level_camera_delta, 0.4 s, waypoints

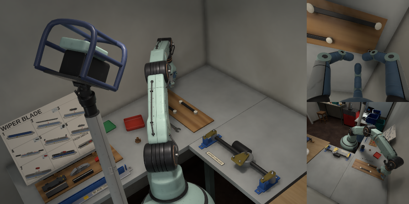R -60 1143 1697, -1 100 0, -31 0 95, 23, tips 0 -19 133, 17 10 133, -16 10 133. Base. Camera 1227, -8 59 80, 99 13 0

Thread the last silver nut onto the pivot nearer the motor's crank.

R477543544501453500499t500500500i500500500m499501500 B500500500
